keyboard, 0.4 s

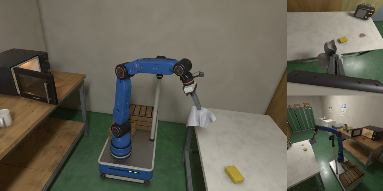R 384 590 962, 49 85 -20, -38 0 -92, 3. Camera 1691, 3 48 88, 100 -7 0

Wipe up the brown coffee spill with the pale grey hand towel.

> a80 r20 s34 e7 z2
